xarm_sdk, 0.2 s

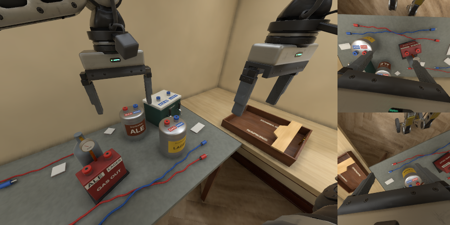R 253 -316 385, 0 0 -100, 0 100 0, 110. L 402 -38 373, 0 0 -100, 0 100 0, 110. Base. Camera 121 -35 520, 76 -33 -56, -40 -92 0
right.set_servo_cartesian([252.8, -316.0, 385.4, -179.9, 0.1, 179.9])
right.set_gripper_position(850)
left.set_servo_cartesian([401.6, -38.3, 372.8, -180.0, 0.0, -179.9])
left.set_gripper_position(850)
base.move(0.0, 0.0, 0.0)

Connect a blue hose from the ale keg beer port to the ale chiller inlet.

right.set_servo_cartesian([262.8, -329.4, 377.1, -179.4, 1.3, 175.7])
left.set_servo_cartesian([401.7, -38.3, 372.7, -180.0, 0.0, -179.9])
base.move(-0.1, 0.1, 0.0)
